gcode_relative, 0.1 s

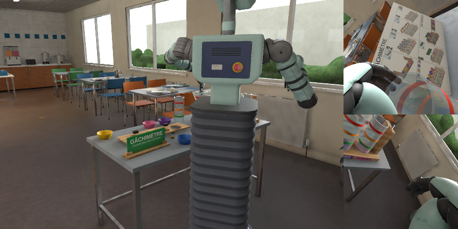R 408 -340 372, 0 1 -100, 100 0 0, 81, tips 13 -23 96, 18 102 96, 3 102 98. L 605 244 294, -1 0 -100, -98 -18 1, 81, tips 14 13 102, 19 -85 103, 2 -84 105. Base. Camera -1325 -125 621, 92 29 -25, 30 -95 -1

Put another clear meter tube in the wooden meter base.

T2 G91 G1 X11.1 Y-20.9 Z-0.2 A0.1 B0.1 C-1.8 S69.5
